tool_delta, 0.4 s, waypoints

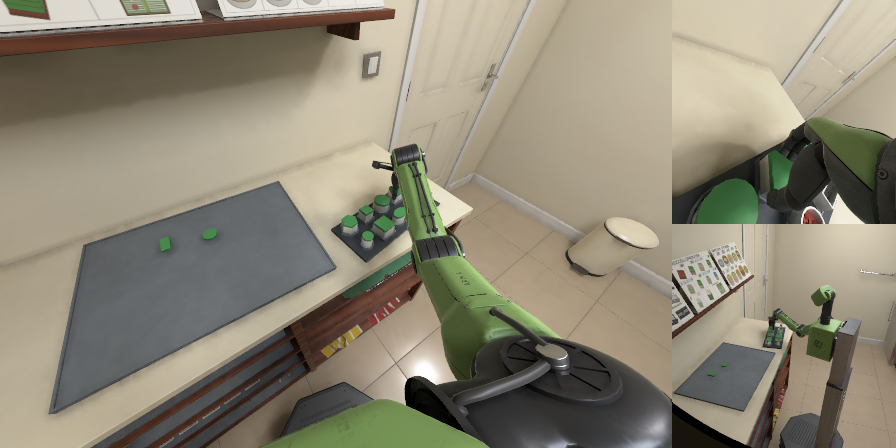R 221 530 640, 4 100 -1, 35 0 94, 48, tips 15 14 125, 24 77 125, 6 77 126, -10 44 55. Base. Head -18 48. Camera 592, 0 74 67, 100 0 0

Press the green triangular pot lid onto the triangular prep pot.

R512485468500500498517t500493500i500509500m500508500r500497506 E501500
